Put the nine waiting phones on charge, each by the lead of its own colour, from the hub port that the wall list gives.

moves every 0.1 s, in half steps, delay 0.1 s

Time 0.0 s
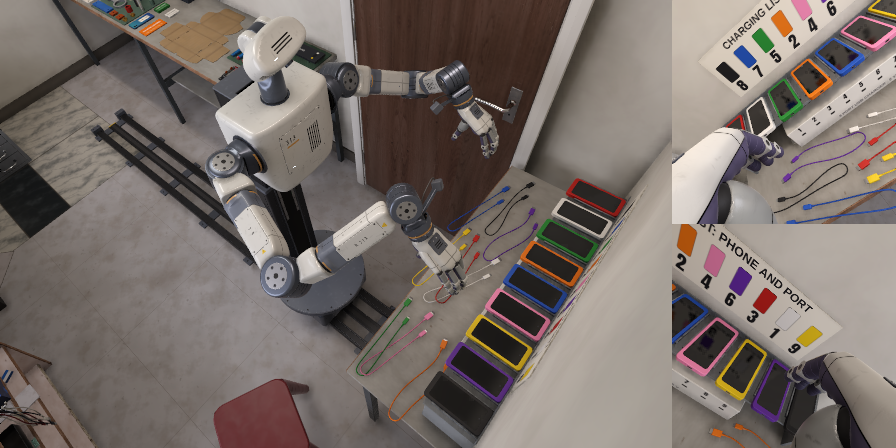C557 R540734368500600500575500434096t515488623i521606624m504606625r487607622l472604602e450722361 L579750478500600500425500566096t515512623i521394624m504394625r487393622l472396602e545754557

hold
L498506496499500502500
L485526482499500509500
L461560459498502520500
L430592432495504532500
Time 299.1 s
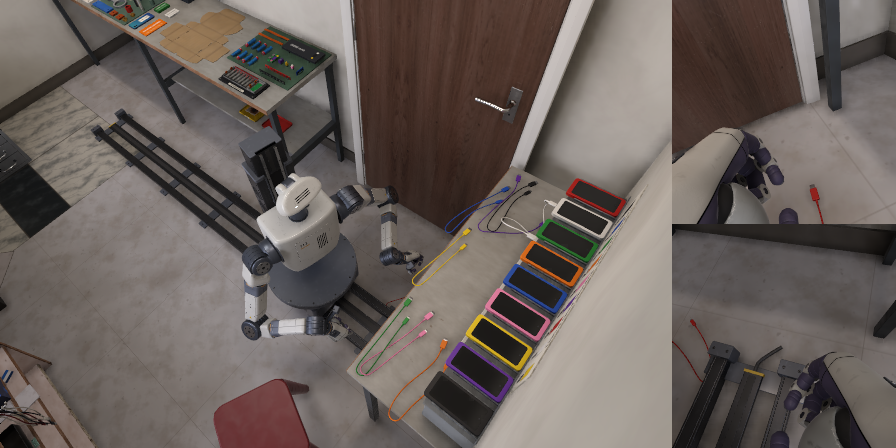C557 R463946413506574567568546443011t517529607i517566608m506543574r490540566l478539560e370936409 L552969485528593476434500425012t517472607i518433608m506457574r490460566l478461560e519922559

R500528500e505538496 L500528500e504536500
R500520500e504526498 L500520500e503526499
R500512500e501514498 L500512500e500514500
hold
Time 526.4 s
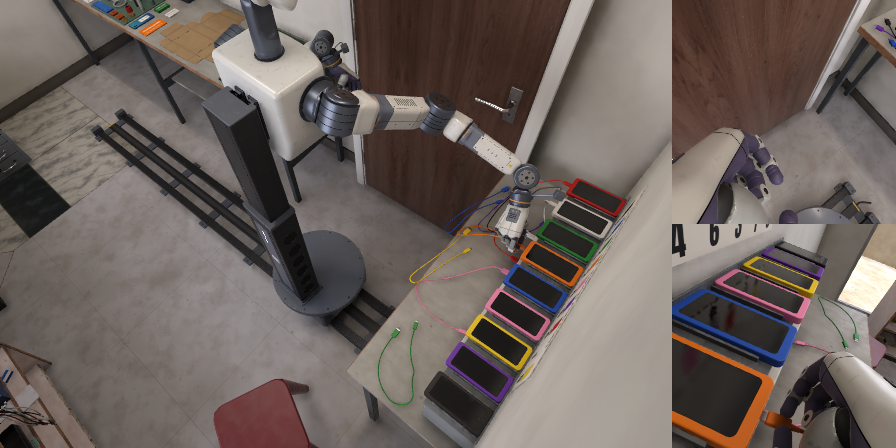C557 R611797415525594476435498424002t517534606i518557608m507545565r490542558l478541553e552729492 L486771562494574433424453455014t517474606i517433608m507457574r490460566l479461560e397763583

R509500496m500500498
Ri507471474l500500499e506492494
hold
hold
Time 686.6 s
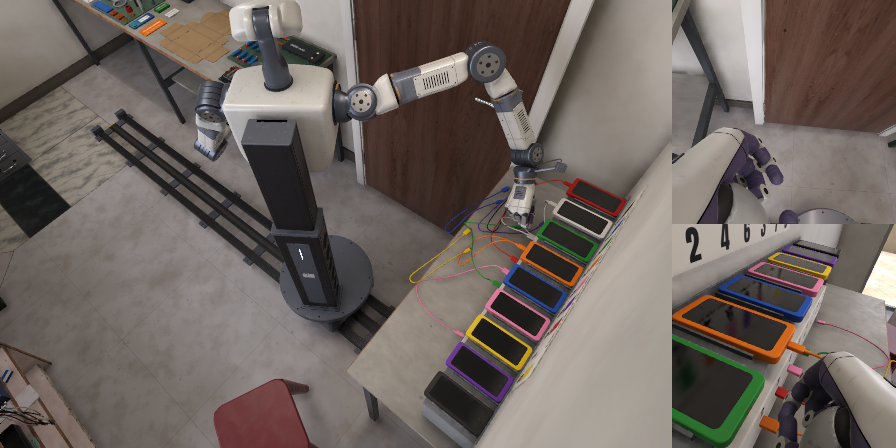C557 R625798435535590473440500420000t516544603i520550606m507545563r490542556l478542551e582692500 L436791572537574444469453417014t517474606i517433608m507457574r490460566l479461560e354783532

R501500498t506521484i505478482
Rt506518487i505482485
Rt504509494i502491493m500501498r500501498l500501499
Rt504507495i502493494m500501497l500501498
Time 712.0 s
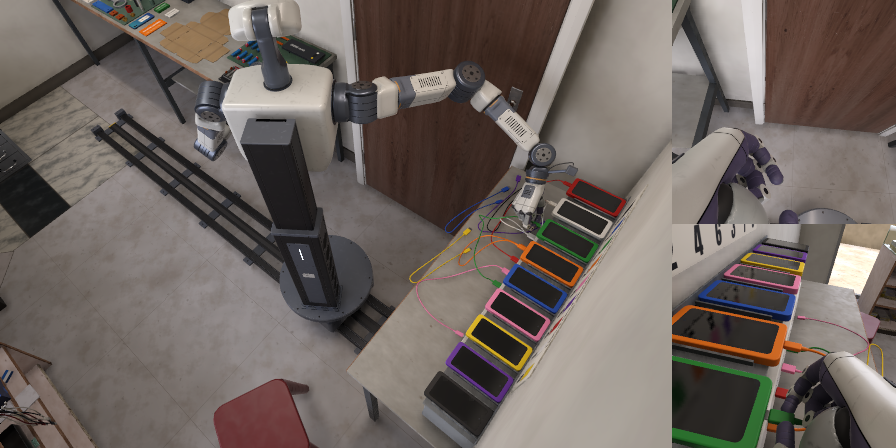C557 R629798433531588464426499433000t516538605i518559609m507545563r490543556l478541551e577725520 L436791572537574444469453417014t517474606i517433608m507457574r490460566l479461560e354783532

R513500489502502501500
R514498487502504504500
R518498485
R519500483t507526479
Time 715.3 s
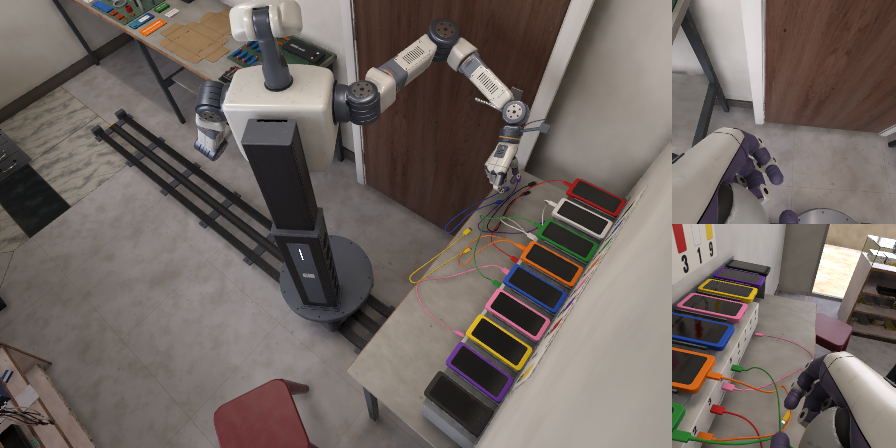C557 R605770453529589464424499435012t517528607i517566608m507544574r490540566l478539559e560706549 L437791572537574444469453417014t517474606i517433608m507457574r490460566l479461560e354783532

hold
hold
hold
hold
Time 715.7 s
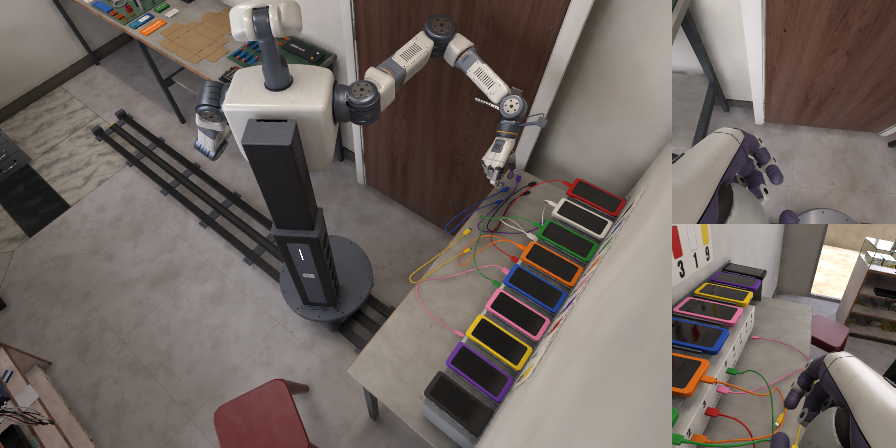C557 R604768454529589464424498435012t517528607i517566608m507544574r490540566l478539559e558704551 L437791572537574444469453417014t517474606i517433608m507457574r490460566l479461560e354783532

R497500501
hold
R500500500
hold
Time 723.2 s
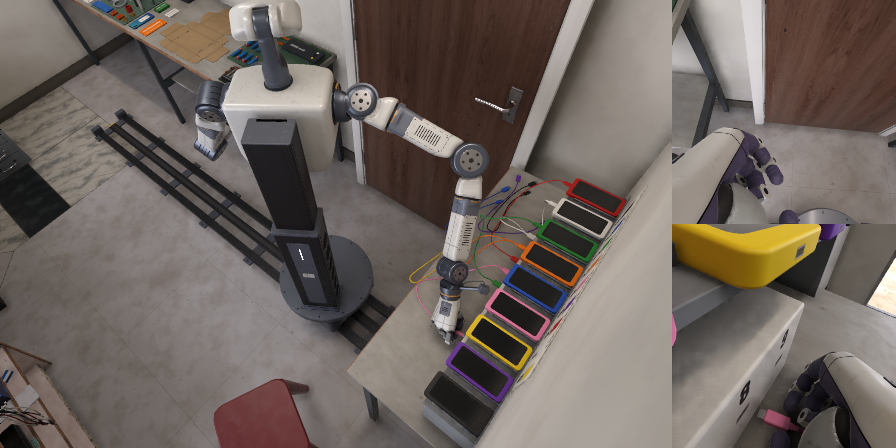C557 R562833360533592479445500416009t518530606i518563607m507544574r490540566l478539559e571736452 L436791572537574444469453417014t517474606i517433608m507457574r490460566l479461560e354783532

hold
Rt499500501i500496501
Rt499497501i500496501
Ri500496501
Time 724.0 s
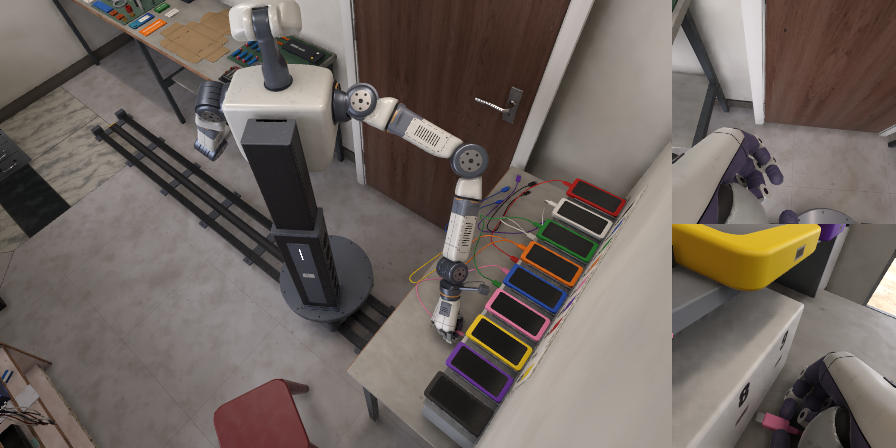C557 R562833360533592478445500417004t518530606i519554608m507544574r490540566l478539559e571736452 L436791572537574444469453417014t517474606i517433608m507457574r490460566l479461560e354783532

Rt501508497i501495496m500500497r500500497l501500497
Rm500500497
R502504501t500505497i501493496m500500497r500500497l501500497
R500498500m500500497r500500497l501501498
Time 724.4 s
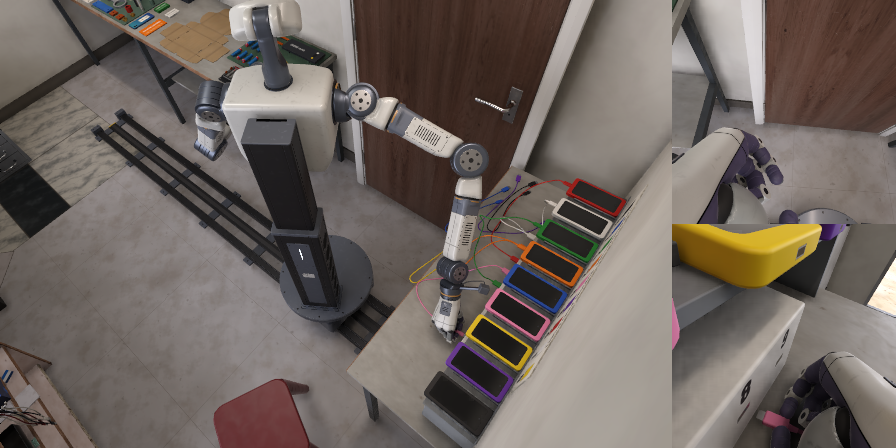C557 R562833360533592478445500416002t518533606i519556608m507544571r490540564l479539557e571736452 L436791572537574444469453417014t517474606i517433608m507457574r490460566l479461560e354783532

R500490500m500500497l501501498
R500480500t499503497m500500497r500500497l500500498
R502470501t499500499i501495497m500500497l500500498
R499462502t499499499m500500497r500500497
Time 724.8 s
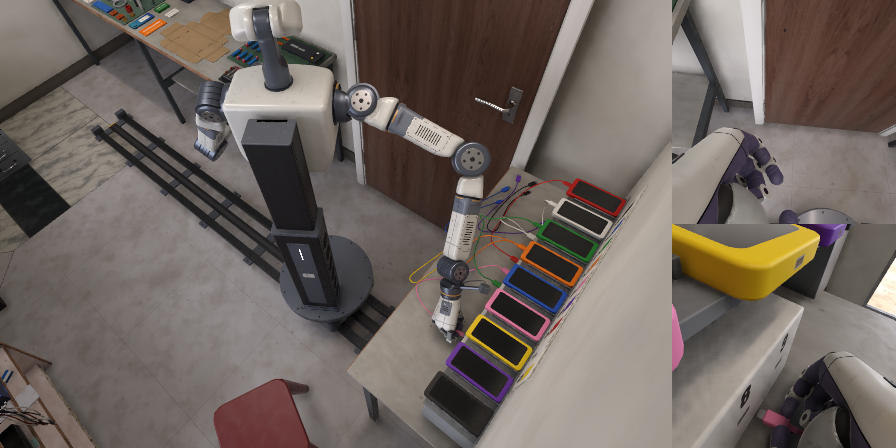C557 R562831360533592479445500416002t518533606i518556608m507544567r491540560l479540554e572735453 L437791572537574444469453417014t517474606i517433608m507457574r490460566l479461560e354783532

R500466500m500501498r499501498l500501499
R500480500i501496498
Rt500501499r499502500l500501500
hold
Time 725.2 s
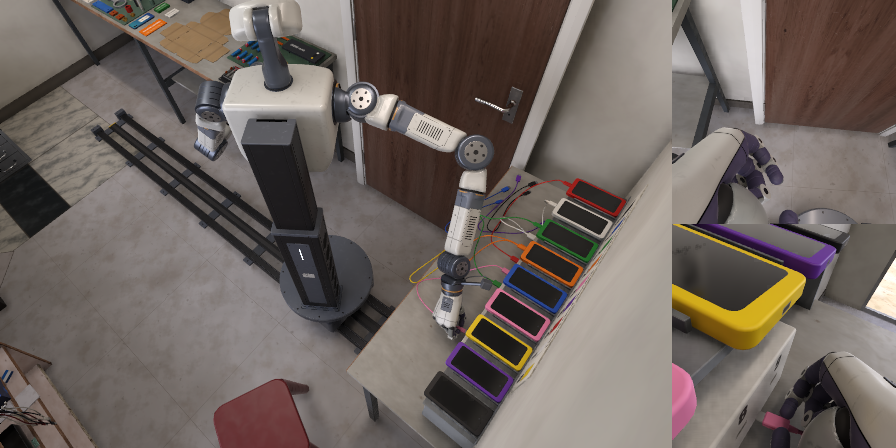C557 R562825360533592479445500416003t518532606i519555608m507545564r490541558l479540552e574730454 L436791572537574444469453417014t517474606i517433608m507457574r490460566l479461560e354783532

hold
R495470513
R489438528
R486416536t499502499m500500501
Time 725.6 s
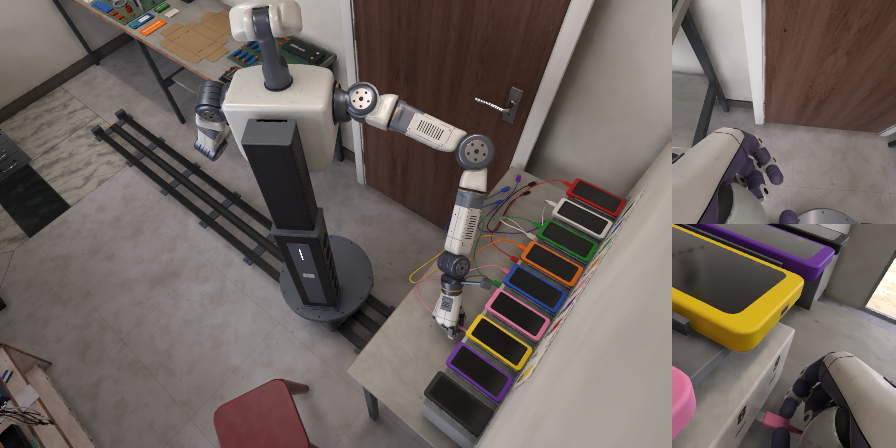C557 R562823361533592479445500416003t518532606i519555608m507545564r490542558l478541553e574729455 L437791572537574444469453417014t517474606i517433608m507457574r490460566l479461560e354783532

R484414539500502500500t500503499m499500500r500501499l500500499
R486414540i501495497m500500499r500501498
R490418542501502503500t500504498i501494497l500501499
R502426549501508503500t500504497i501493496l500501499
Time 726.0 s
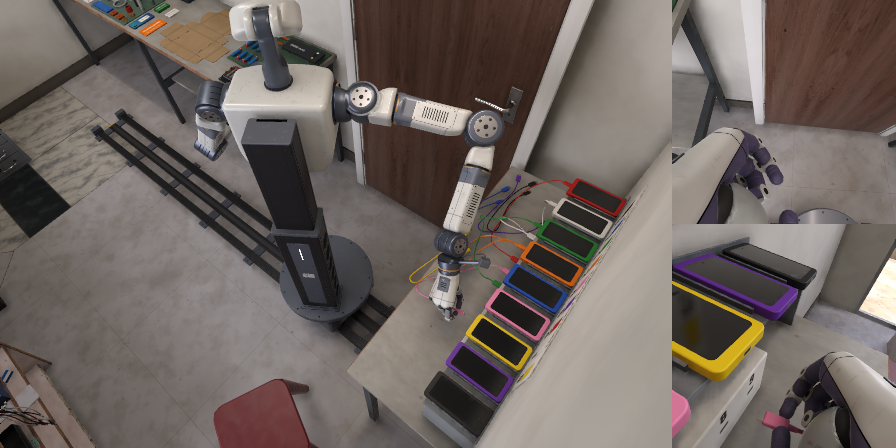C557 R559805369533592478444500417003t518533606i519556608m506545564r490543557l478541552e580719466 L436791572537574444469453417014t517474606i517433608m507457574r490460566l479461560e354783532

R516440557502514504500t500505497i501492495m500500499
R529468554501516505500r500500499
R537494540501516505500
R545508530502514504500t499503497i501493495
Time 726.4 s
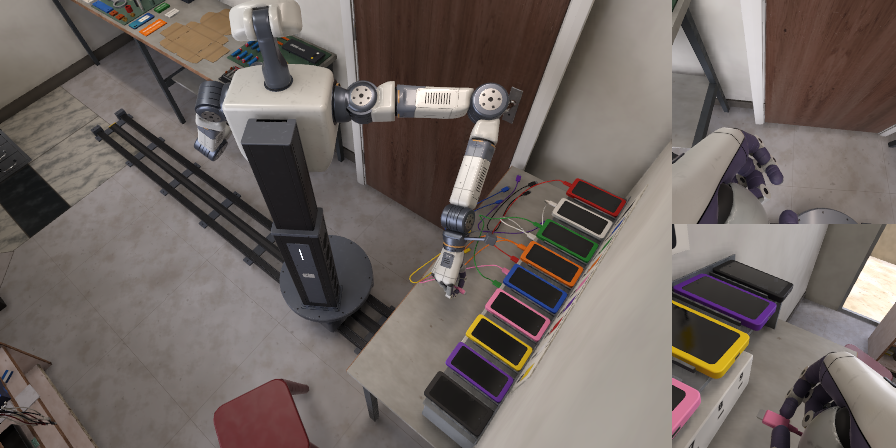C557 R561793380528593476438499422002t518533607i518556608m507545563r490543556l478542551e584710480 L436791572537574444469453417014t517474606i517433608m507457574r490460566l479461560e354783532

R545514514502512504500t499500498i501495497
R542522492i501496497m500500501
R531524483t499500499r500500501l501499501
R514514487i501496498m500500502
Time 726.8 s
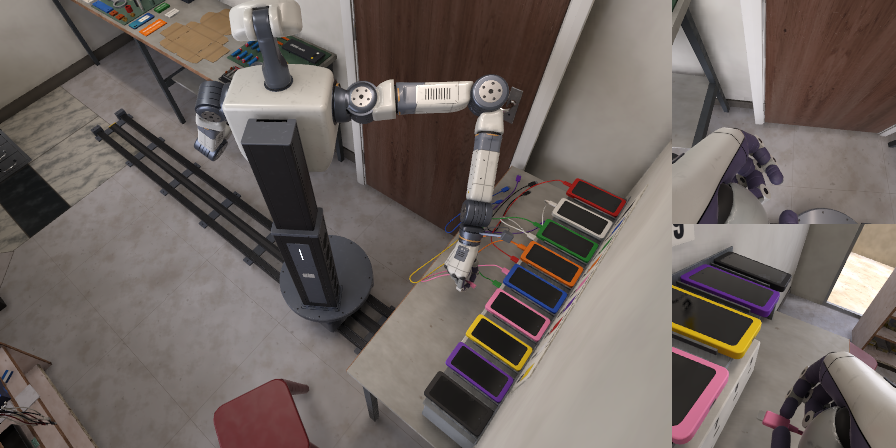C557 R570796383524594475432498427003t518532606i519556608m507545563r490543556l478542551e584708483 L436791572537574444469453417014t517474606i517433608m507457574r490460566l479461560e354783532

hold
hold
hold
hold
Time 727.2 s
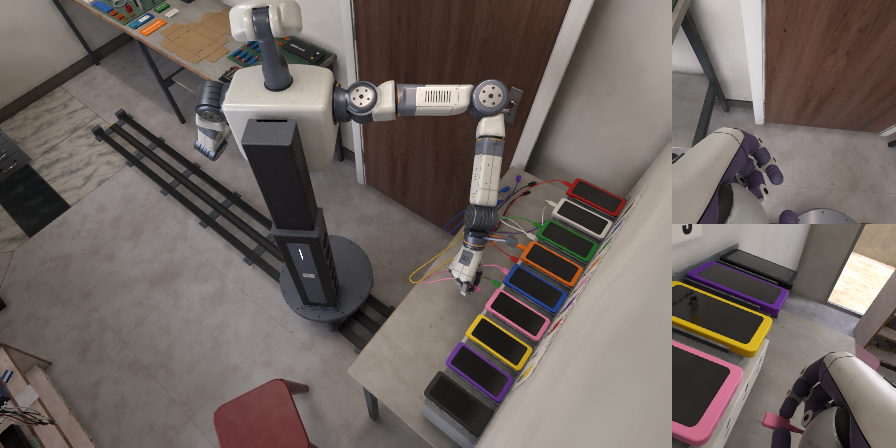C557 R572797382524594476432498427003t517532606i519555608m507545565r490543557l478541552e584709481 L436791572537574444469453417014t517474606i517433608m507457574r490460566l479461560e354783532

R512500491498502499500
R522500482497502498500
R523500481497502498500
R518500485497502498500
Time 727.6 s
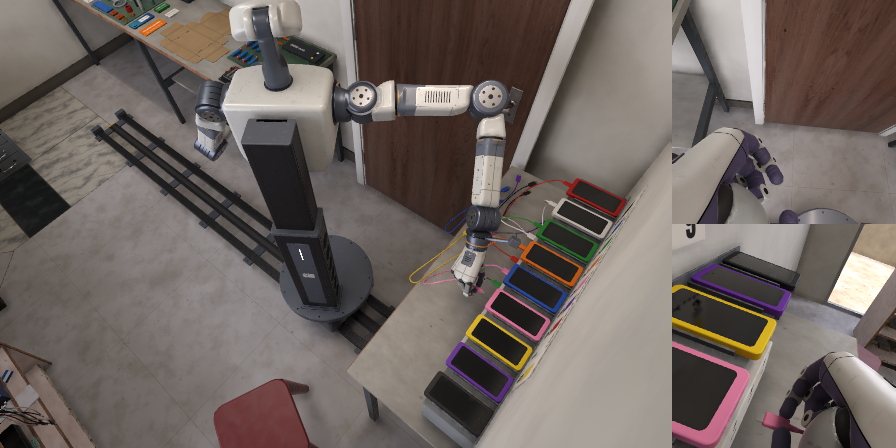C557 R574797380524593474431498428003t517532606i519555608m507545565r490543557l478541552e584710481 L436791572537574444469453417014t517474606i517433608m507457574r490460566l479461560e354783532

hold
hold
R500500500
hold
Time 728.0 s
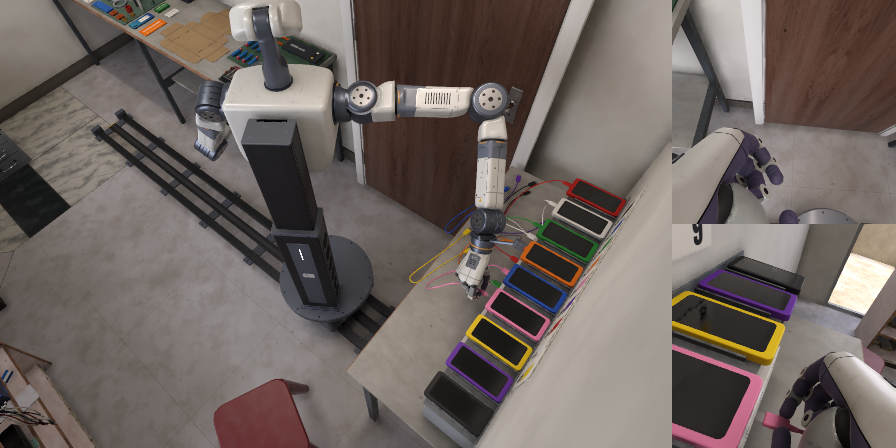C557 R576797378525593472430497428003t517532606i519555608m507545565r490543557l478541552e584711480 L436791572537574444469453417014t517474606i517433608m507457574r490460566l479461560e354783532

hold
R502500497502500501500
R505500496
R506498494
R505500496
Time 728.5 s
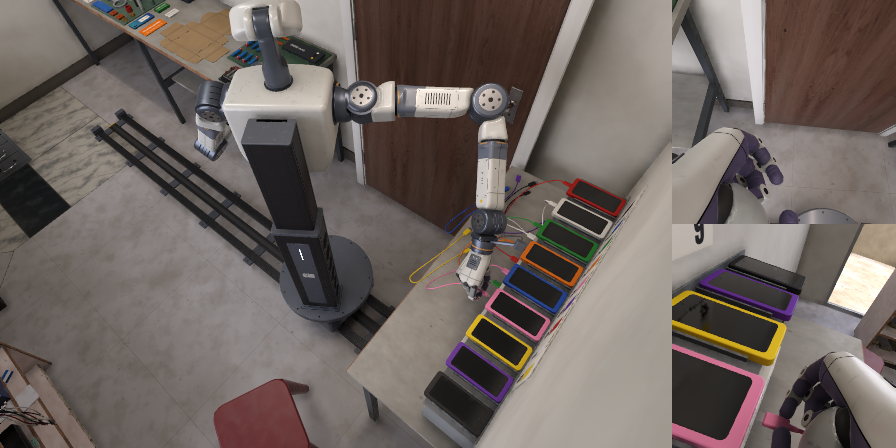C557 R577797377525593473430498428003t517532606i519555608m507545565r490543557l478541552e584711479 L436791572537574444469453417014t517474606i517433608m507457574r490460566l479461560e354783532

R505500496
R505500496
R505500496
Rt501501499r500500501l500500501
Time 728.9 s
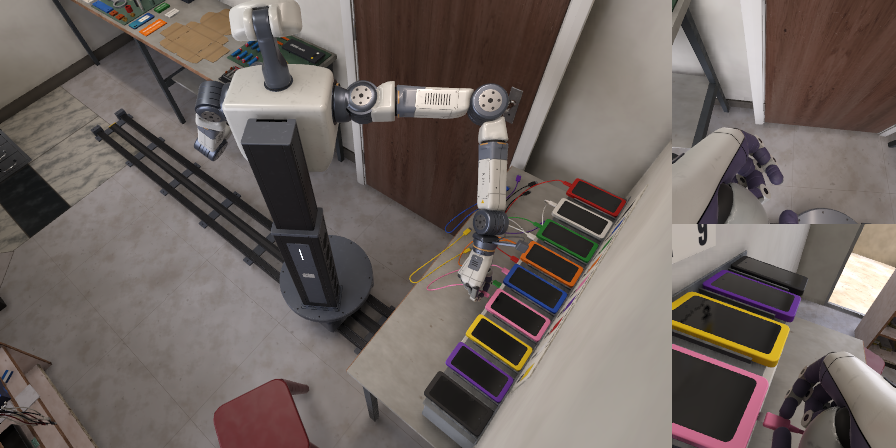C557 R578797377525593473430498428003t517532606i519555608m507545565r490543557l478541552e583711479 L436791572537574444469453417014t517474606i517433608m507457574r490460566l479461560e354783532

Rt502502499i501495498m500500499r500499500
Rt502503498i501495497r500500499l500501500
Rt501504498i501494496m500500498l500501499
Ri501493496
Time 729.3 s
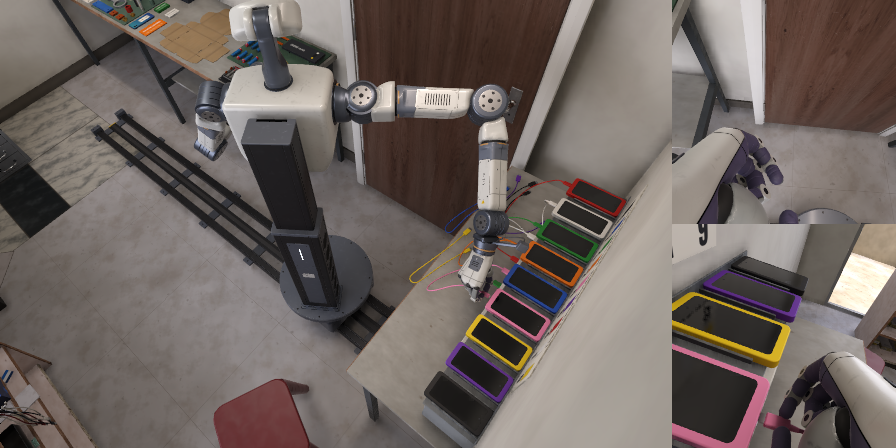C557 R578797376525593473430498428002t518533606i519556608m507545564r490542557l478541552e583711478 L436791572537574444469453417014t517474606i517433608m507457574r490460566l479461560e354783532

Rt501504497i501492495r500501499
hold
hold
hold
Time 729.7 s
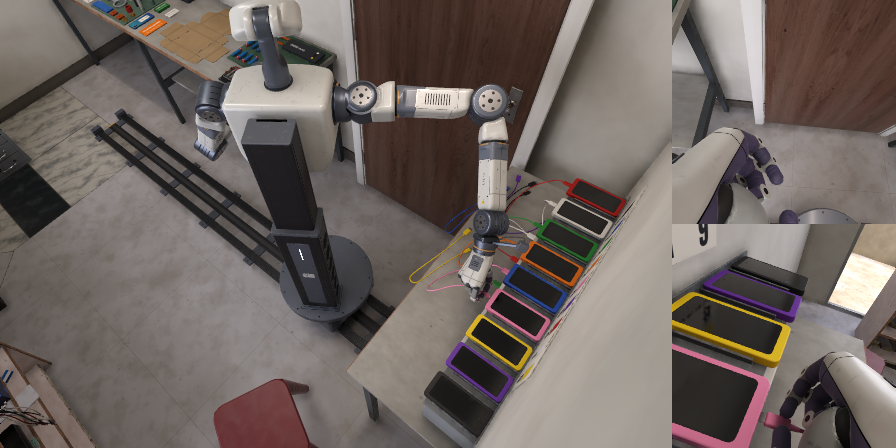C557 R578797376525593473430498428002t518534606i518556608m507545563r490543556l478542551e583711478 L436791572537574444469453417014t517474606i517433608m507457574r490460566l479461560e354783532

hold
hold
hold
hold
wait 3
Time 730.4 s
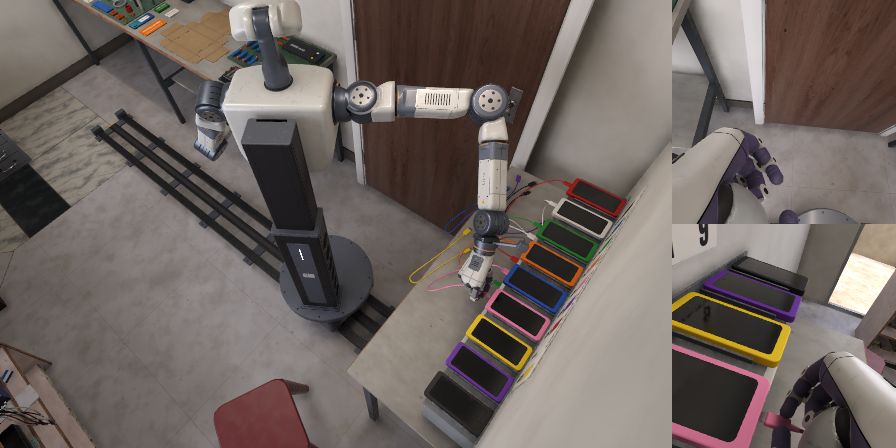C557 R578797376525593473430498428002t518534606i518556608m507545563r490543556l478542551e583711478 L436791572537574444469453417014t517474606i517433608m507457574r490460566l479461560e354783532

hold
hold
hold
hold
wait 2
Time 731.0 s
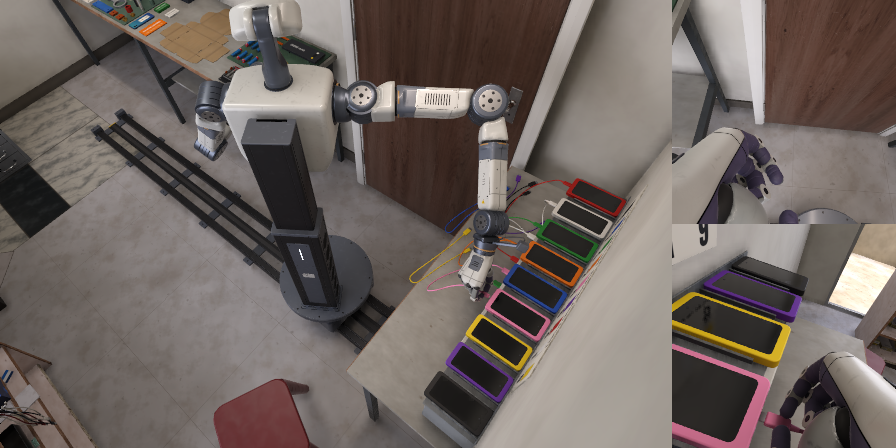C557 R578797376525593473430498428002t518534606i518556608m507545563r490543556l478542551e583711478 L436791572537574444469453417014t517474606i517433608m507457574r490460566l479461560e354783532

hold
hold
R504500498500502500500t500507496i502488493
R505500499500504500500t502517490i505480486m500500502r500499501l501499501
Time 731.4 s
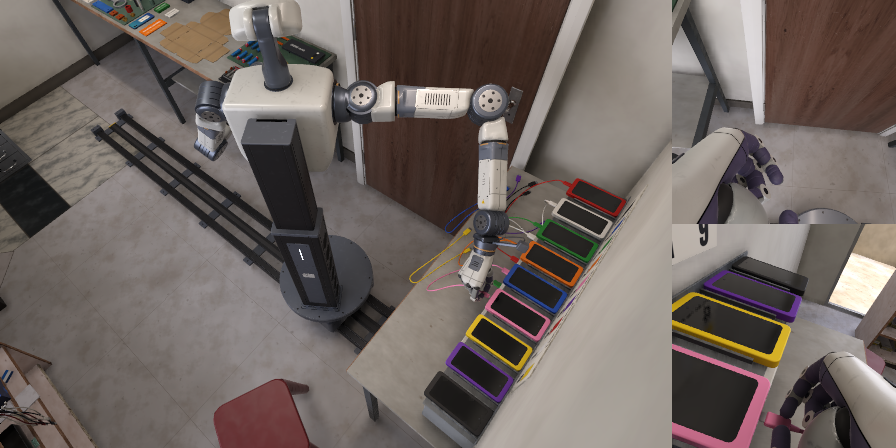C557 R578797376525593473430498428002t518534606i519556608m507545563r490543556l478542551e583711478 L436791572537574444469453417014t517474606i517433608m507457574r490460566l479461560e354783532

R508500498500508500500t504526482i505473476m500500501
R510500499500508500500t504527480i502474475l501500500
Rt506529478i506470473m500500499r500501499
R504502498l500501499
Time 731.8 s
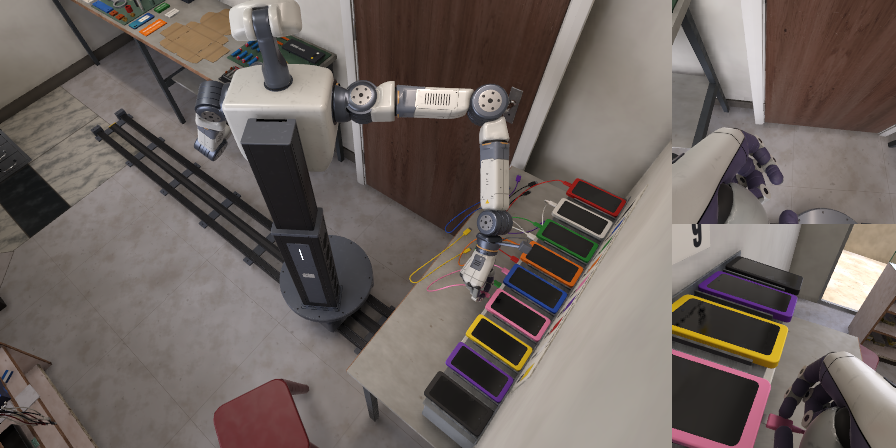C557 R579797376523593472427498432001t515534606i519556609m507545564r490542557l479541552e583711478 L436791572537574444469453417014t517474606i517433608m507457574r490460566l479461560e354783532

R504502498
hold
R504504498501500503500i507469471
R505502499499502509500
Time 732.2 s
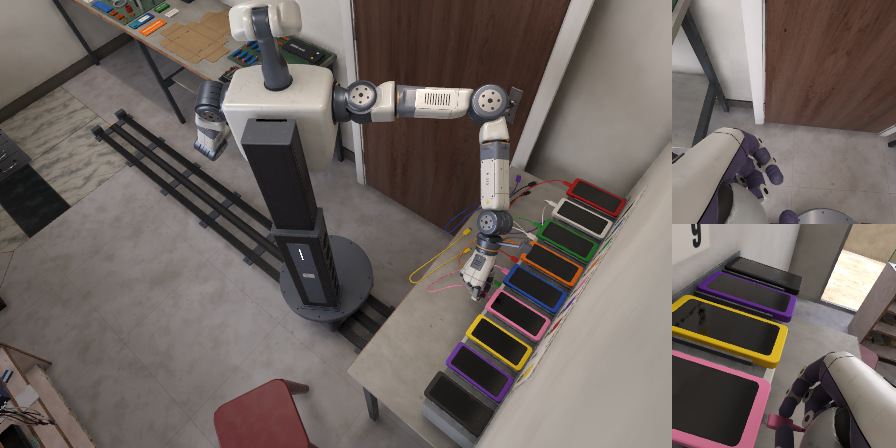C557 R579797376523593472427497432000t515535606i519557610m507545563r490543556l478542551e583711478 L436791572537574444469453417014t517474606i517433608m507457574r490460566l479461560e354783532

R505502499497502514500
R506502497496502511500
R508502493
R512502491
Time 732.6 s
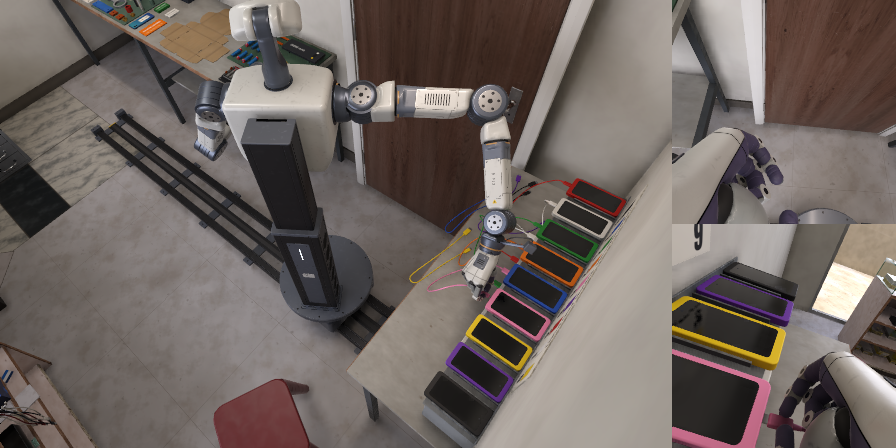C557 R579797376516594469426491433000t515536606i519557610m507545563r490543556l478542551e583712478 L436791572537574444469453417014t517474606i517433608m507457574r490460566l479461560e354783532

R513504489
hold
hold
Rt508526480i508468470
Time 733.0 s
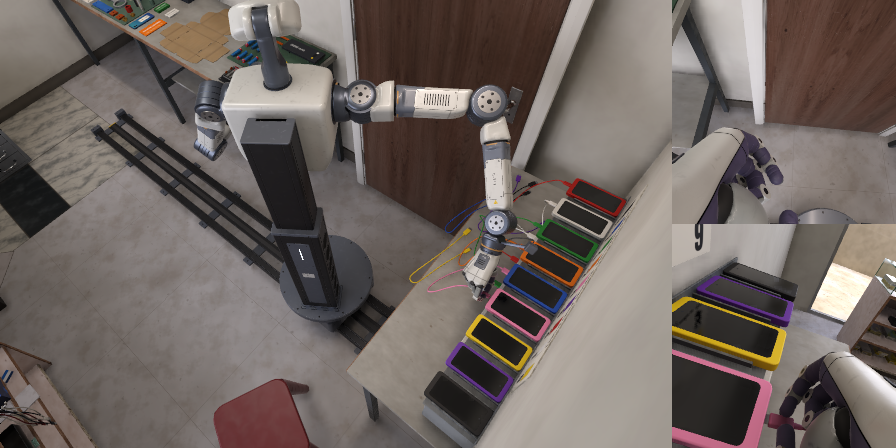C557 R579797376516594469426491433000t515536606i519558610m507545563r490543556l478542551e583712478 L436791572537574444469453417014t517474606i517433608m507457574r490460566l479461560e354783532

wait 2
R512504491
R515504490
R516504488
R517504487
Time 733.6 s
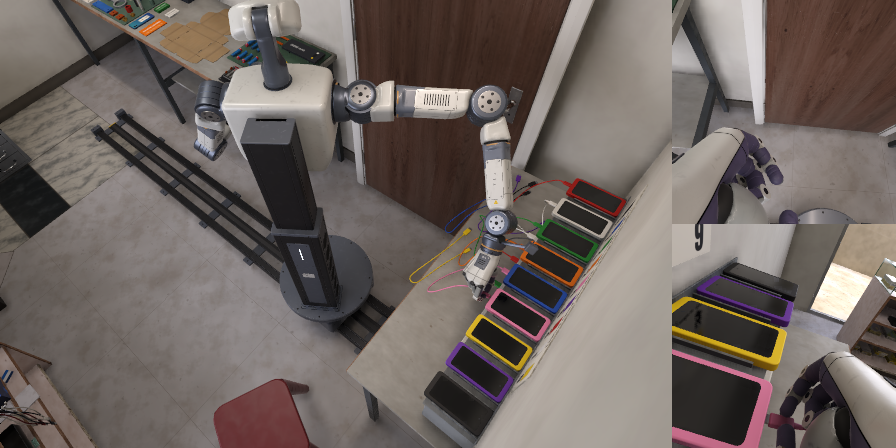C557 R579797376516594469426491433000t514536606i518558610m507545563r490543556l478542551e583712478 L436791572537574444469453417014t517474606i517433608m507457574r490460566l479461560e354783532

hold
Rt507527479i508468471
hold
R507502495
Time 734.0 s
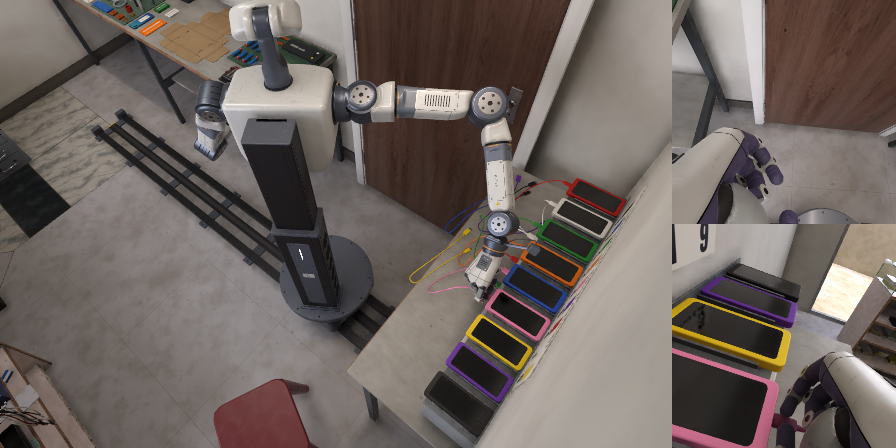C557 R581797375516594469426491433000t515537605i518558610m507545563r490543556l478542551e583712477 L436791572537574444469453417014t517474606i517433608m507457574r490460566l479461560e354783532

hold
Rt506521486i506473480
R502502497t502508496i502489495
R498500499t500499500i500501500
R498502499t500497499i500504499
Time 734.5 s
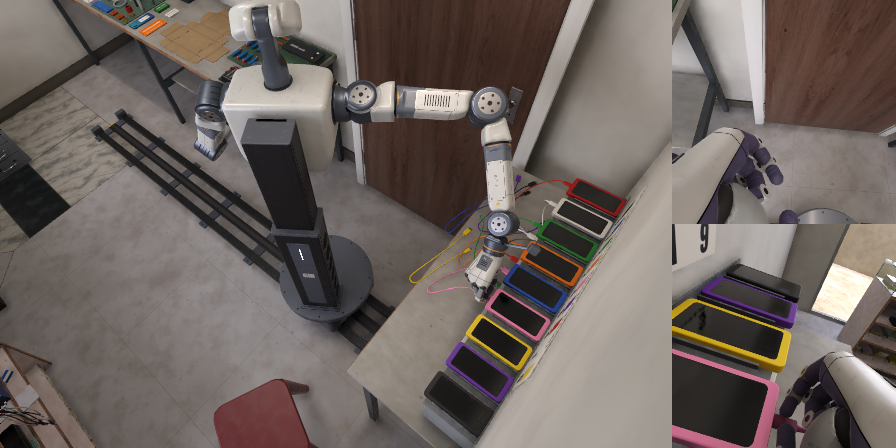C557 R581797375516594469426491433000t515536606i519557610m507545563r490543556l478542551e583712477 L436791572537574444469453417014t517474606i517433608m507457574r490460566l479461560e354783532

Rt500495501i499506499
Rt501491501i499509499m500499505r500498503l501498502
R496500502t502495501i499506499m500500506r500499503l500499503
R492496507i499502499m500500506r500498506l501498505
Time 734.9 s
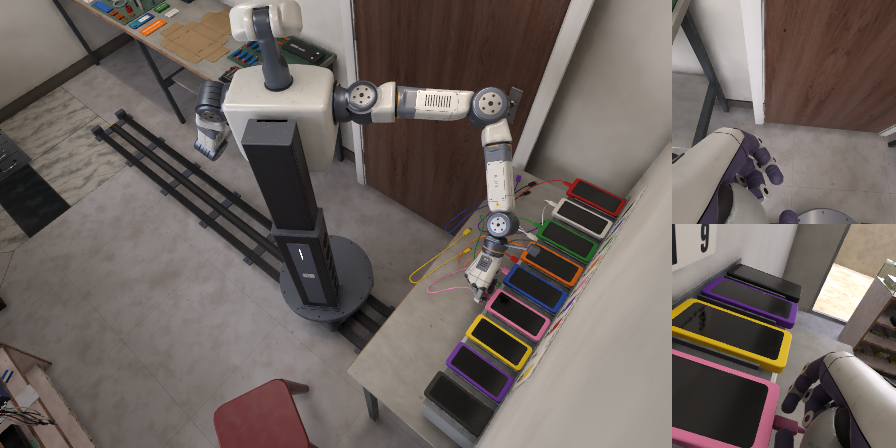C557 R580797375516594469426491433008t515531606i518564609m507544564r490543557l478542552e583712477 L437791572537574444469453417014t517474606i517433608m507457574r490460566l479461560e354783532

R488494514t502500500m500500506l500499503
R479490520m500499505
R473490526r500500502l500500502
R480492519r500500502
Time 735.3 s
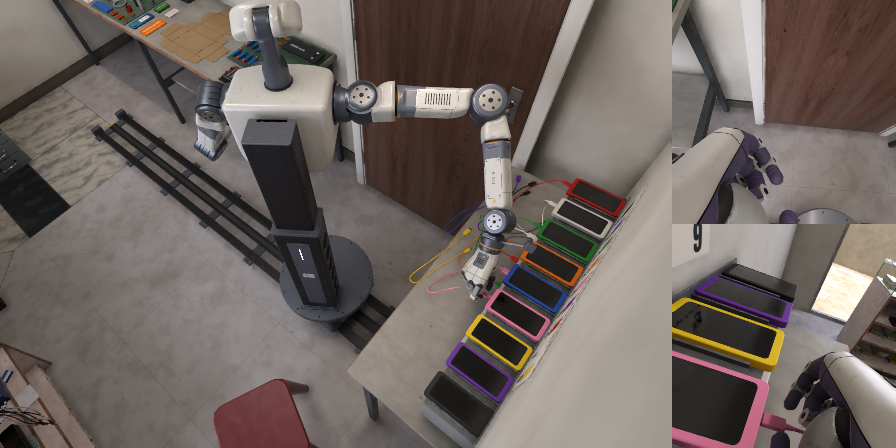C557 R578796377516594470426491433012t517528606i517566608m507544573r490541562l478540556e584711480 L437791572537574444469453417014t517474606i517433608m507457574r490460566l479461560e354783532

hold
Rr500500502l500500502
R501500498
hold
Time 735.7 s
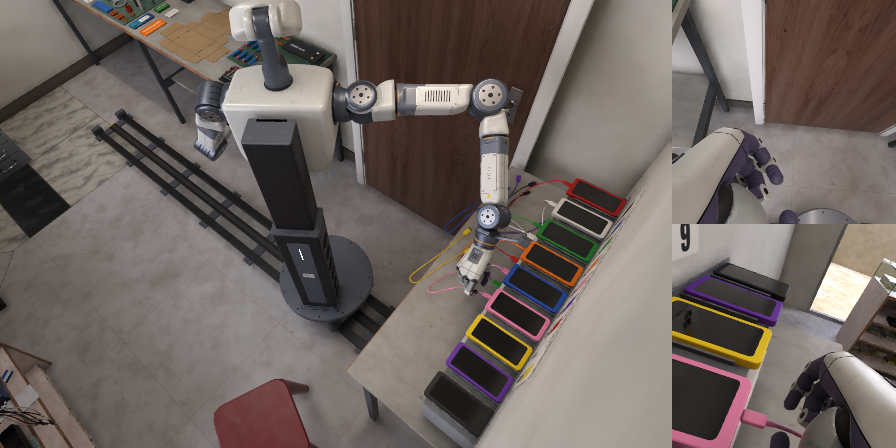C557 R575795379516594470426491433012t517528606i517566608m507543574r490541565l478540558e584710482 L436791572537574444469453417014t517474606i517433608m507457574r490460566l479461560e354783532

R502506497500494496500
R503514495503488490500r500499501
R502516492504486489500l501499500
R502514492503488490500
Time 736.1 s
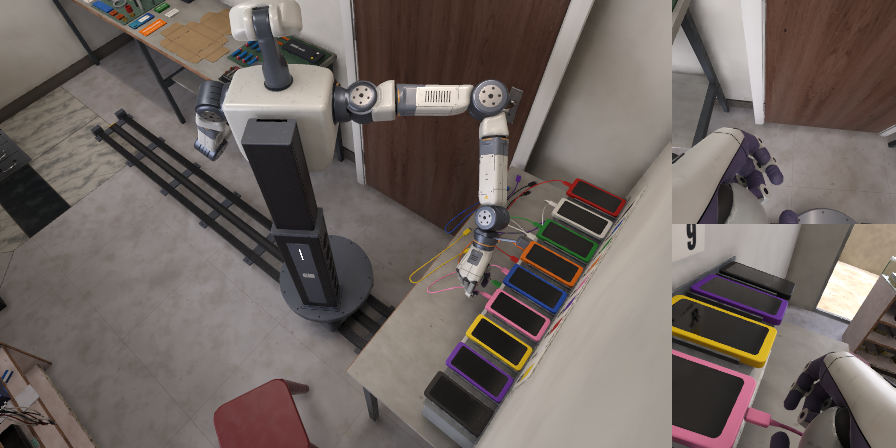C557 R576796379520594471429494430012t517528606i517566608m507543574r490541566l478540559e584710481 L436791572537574444469453417014t517474606i517433608m507457574r490460566l479461560e354783532

hold
R500502500499498497500
hold
hold
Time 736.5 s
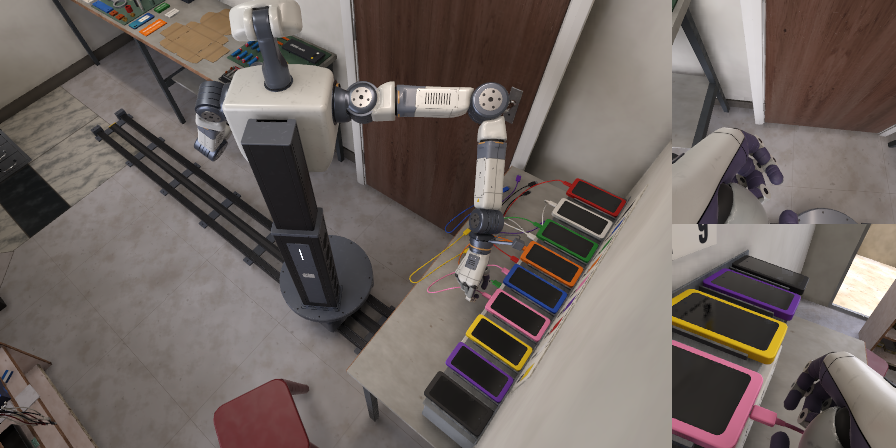C557 R576798378526593473433498426012t517528606i517566608m507543574r490540566l479539559e584710479 L436791572537574444469453417014t517474606i517433608m507457574r490460566l479461560e354783532

Rt500505500i501494499
hold
Ri501495500
Ri500495500
